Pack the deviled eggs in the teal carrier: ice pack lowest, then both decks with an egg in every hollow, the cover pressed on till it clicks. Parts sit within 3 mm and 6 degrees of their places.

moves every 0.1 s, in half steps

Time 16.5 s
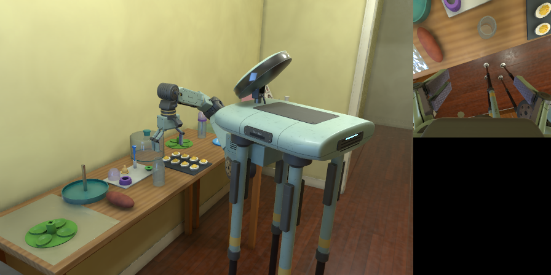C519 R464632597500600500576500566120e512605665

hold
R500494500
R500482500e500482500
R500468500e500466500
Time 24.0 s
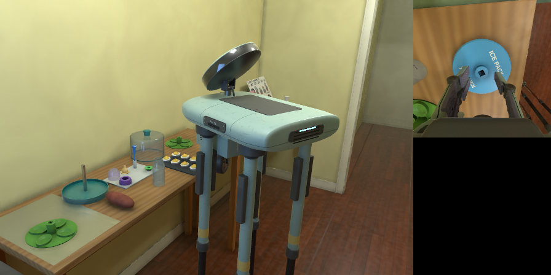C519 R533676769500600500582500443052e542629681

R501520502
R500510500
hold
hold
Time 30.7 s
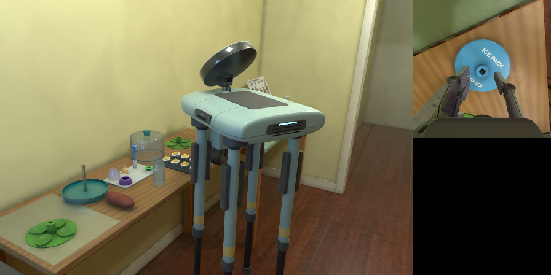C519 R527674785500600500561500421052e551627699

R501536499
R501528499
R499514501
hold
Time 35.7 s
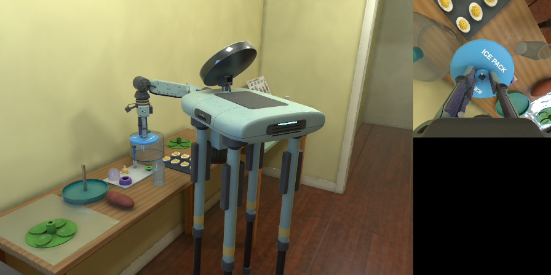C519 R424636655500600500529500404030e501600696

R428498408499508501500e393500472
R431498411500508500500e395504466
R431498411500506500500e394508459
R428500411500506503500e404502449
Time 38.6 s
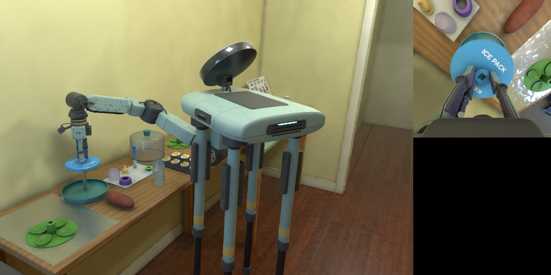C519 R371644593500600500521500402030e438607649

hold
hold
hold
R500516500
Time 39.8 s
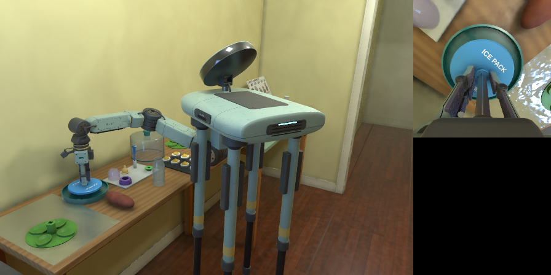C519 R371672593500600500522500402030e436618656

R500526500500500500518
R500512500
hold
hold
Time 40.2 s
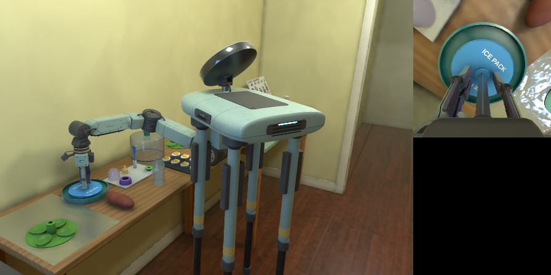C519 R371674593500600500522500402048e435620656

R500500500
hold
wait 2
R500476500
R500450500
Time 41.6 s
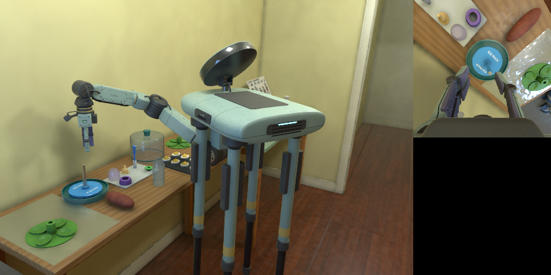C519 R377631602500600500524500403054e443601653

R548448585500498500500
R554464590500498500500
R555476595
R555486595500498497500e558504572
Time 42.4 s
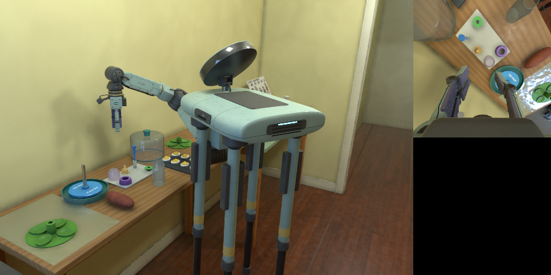C519 R400623642499600500527500404054e468599683

R555508595
R555510598499498499500
R557510599499498499500
R555508598501496499500
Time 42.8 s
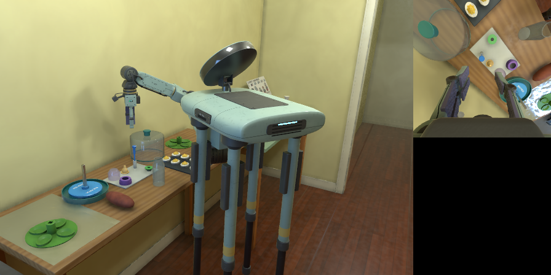C519 R412625662499600499529499404054e484604694

R552506595e569514530
R554508596501498499500e575508524
R554510599e576506520
R552510598500498500500e572506516
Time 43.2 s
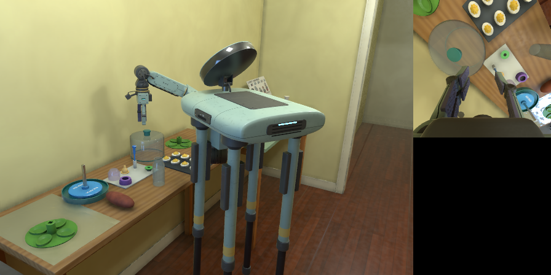C519 R423626683499600500530500405054e500607700

R552510598e566508513
R552512595501496499500e568496503
R552514598e565490497
R552512595e557496497
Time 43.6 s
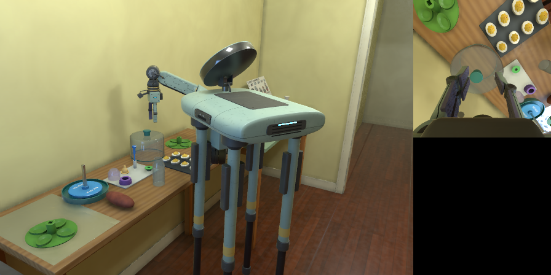C519 R434629704500600500532500405054e514607701

R551514596500498500500e554492494
R552516598e547496496
R552518595503498500500
R551522593503498500500
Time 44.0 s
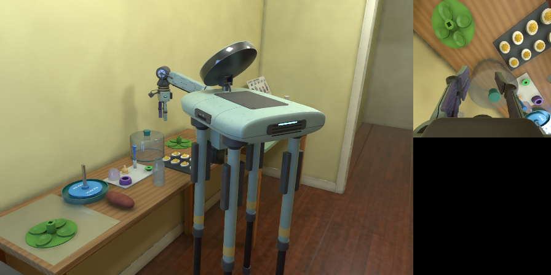C519 R445632724500600500534500406054e524607701

R552528598501498499500
R551532596500498500500
R547538589500496500500e520504497
R548548588e518504499
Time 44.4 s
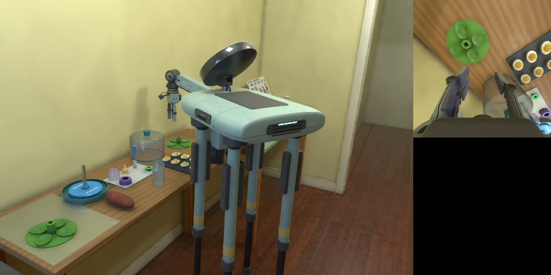C519 R456640744500600499536499407054e528611701

R545556582503498500500
R540568576
R530580558503498500500
R521584541
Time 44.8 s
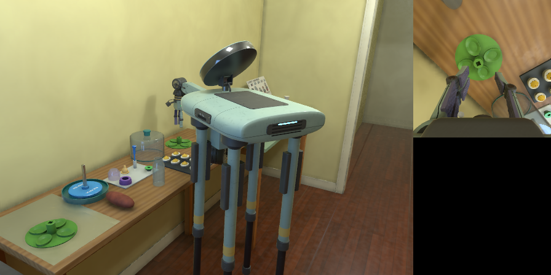C519 R464655758500600500537500407054e531617703

R510568521500498500500
R503548508500498500500
R500524503
R500508500
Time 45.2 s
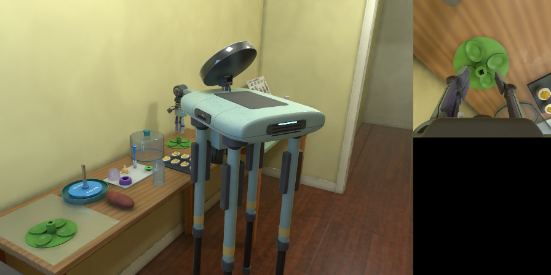C519 R465664760500600500538500408054e533623704

hold
hold
hold
R494514500
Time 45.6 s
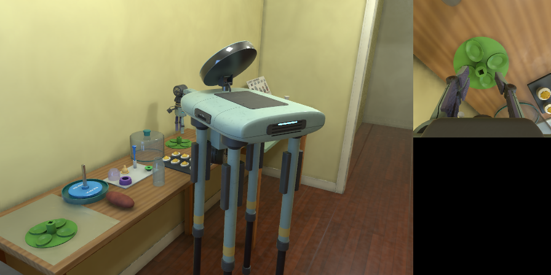C519 R465664760500600500538500408054e533623704

R490530499
R490538499
R493534499
R497532500
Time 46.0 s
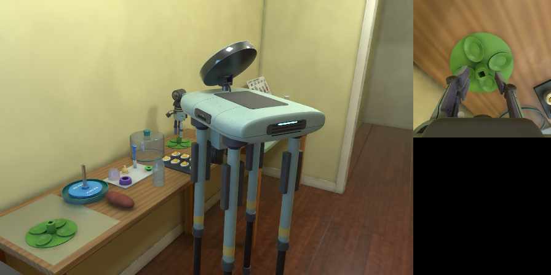C519 R463671760500600500538500408054e533626705

R500532500
R500532500
R500526500
R500516500
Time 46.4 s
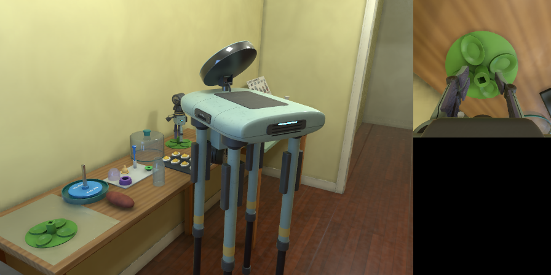C519 R463677760500600500538500408054e534629706

hold
hold
hold
R500500500500500500467
hold
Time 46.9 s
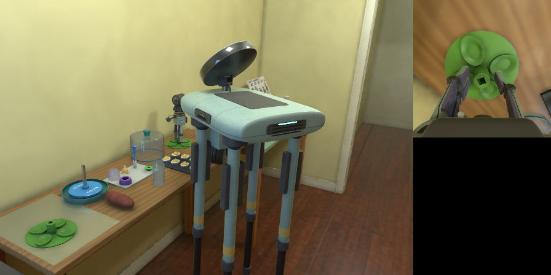C519 R463677760500600500538500408052e534629706

hold
hold
hold
hold
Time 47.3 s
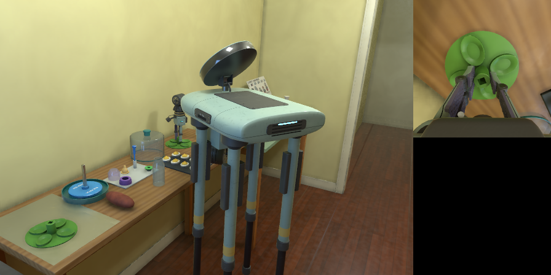C519 R463677760500600500538500408031e534629706

hold
hold
hold
hold
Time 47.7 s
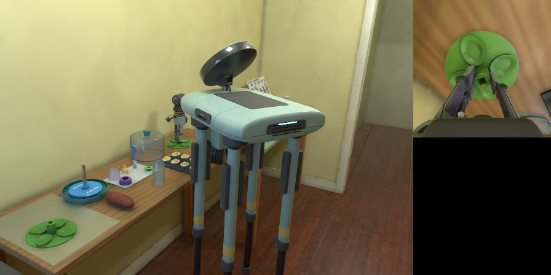C519 R463677760500600500538500408030e534629706

R500486500
R500462500
R497432497
R496406493
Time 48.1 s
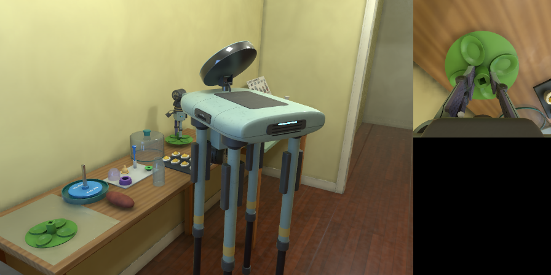C519 R463668759500600500538500408030e533626705

R490394482
R483394466500498500500
R475402449
R467412434
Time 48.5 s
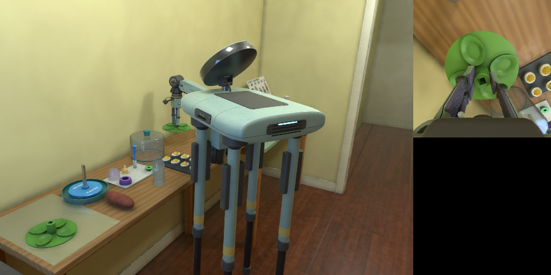C519 R459646751500600500539500408030e530615703

R462426422
R458438415
R455448410
R453456405500498500500
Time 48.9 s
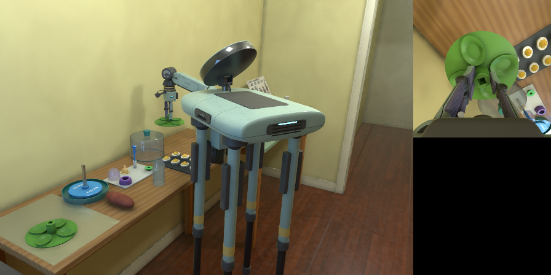C519 R450633733500600501539501408030e527606700

R452464404
R449472401
R449480398497498500500
R450490400
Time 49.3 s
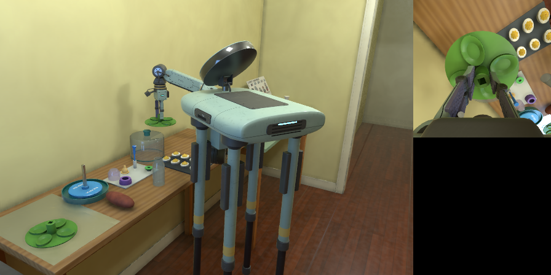C519 R439628712500600501540500409030e522601698

R449496398
R448500400
R446502398
R446504398e445500499
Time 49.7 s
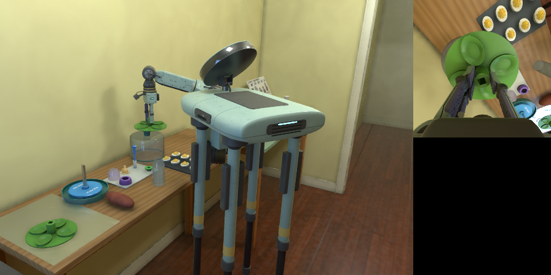C519 R428628690500600501540500409030e514597696

R445504397499498501500e434510501
R446506398e434504496
R448506397e431494487
R448508397500498500500e421508489
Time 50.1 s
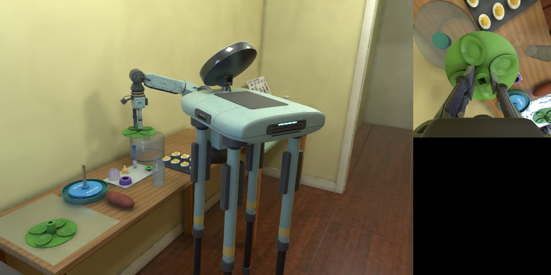C519 R417629668500600500541500409030e500597695

R448510400e418510486
R445510400
R446508401e419504470
R448510397e411516468
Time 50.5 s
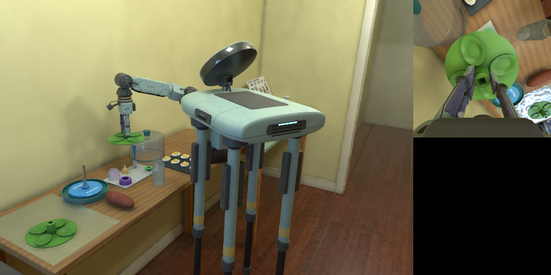C519 R405632647500600500542500409030e482598690

R446512398499498501500e415510460
R446510398
R449510401
R450510405
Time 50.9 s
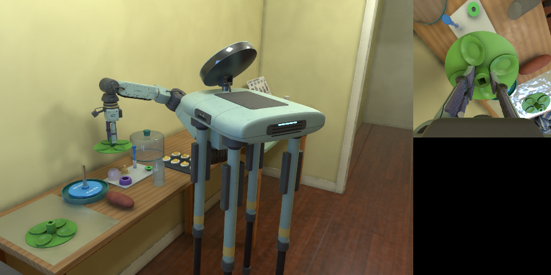C519 R394634626500600500543500410030e465599679

R458508421e432518452
R470506442e443526466
R482504467
R492500486
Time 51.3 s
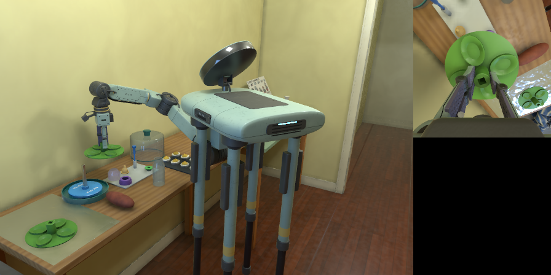C519 R388635615500600500543500410030e454602671

R497498497500498500500
hold
R501500501
hold
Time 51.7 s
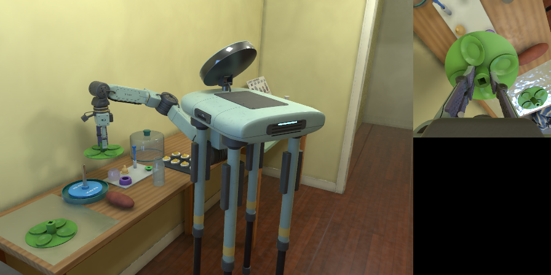C519 R388635615500600500544500410030e454602671

hold
hold
R487502484500496500500
R473504467500492500500
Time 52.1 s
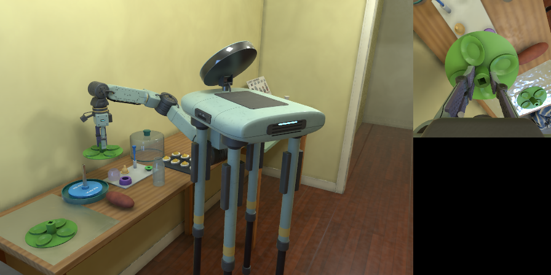C519 R387636613500600500545500411030e453602670

R459506448500486500500
R450506436501482501500
R446508432500480503500
R450508436500482503500
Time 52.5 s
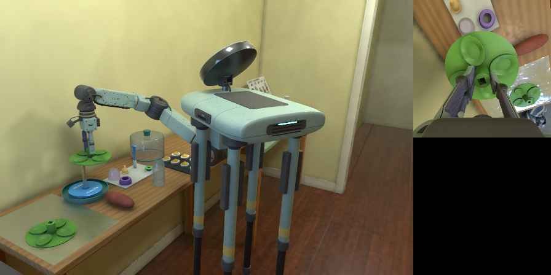C519 R376637600500600500556500417030e443604657

R460506449500486500500
R472504463500490500500
R486512483499494501500
R496520496
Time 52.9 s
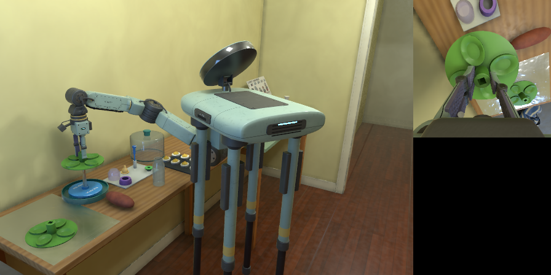C519 R371640593500600500562500421030e438605648

R499526501
R500522500
R500514500
hold
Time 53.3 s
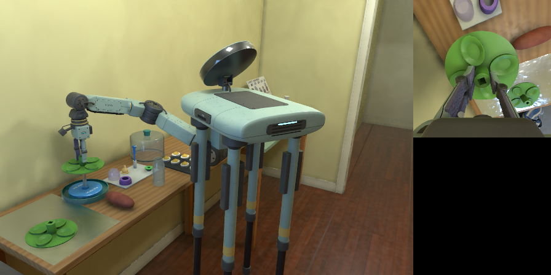C519 R371644593500600500562500421030e437607650

hold
hold
R500520500
R500544500
R500566500
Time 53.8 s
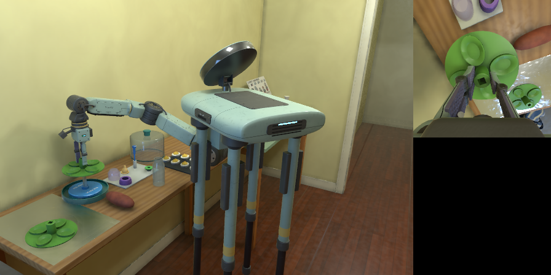C519 R371646593500600500562500421030e437609651

R501572501
R501574501
R500566500
R500548500
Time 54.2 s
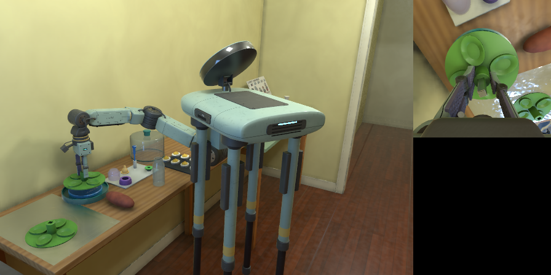C519 R371663593500600500562500421030e436616655

R500530500500500500519
R501514501
hold
R500500500
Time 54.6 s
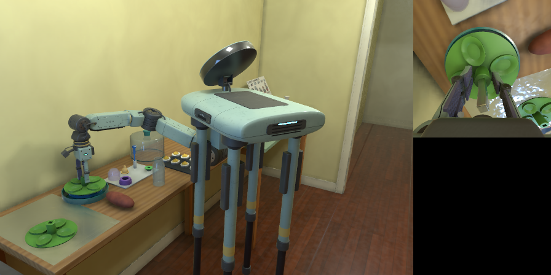C519 R371667593500600500562500421044e436618656

hold
hold
hold
hold
R500474500
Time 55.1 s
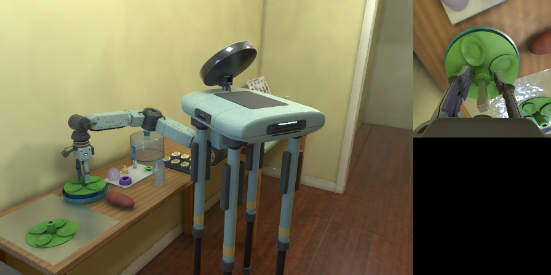C519 R371667593500600500562500421049e436618656

R500446500
R500416500
R503400503500498500500
R516392513500496500500
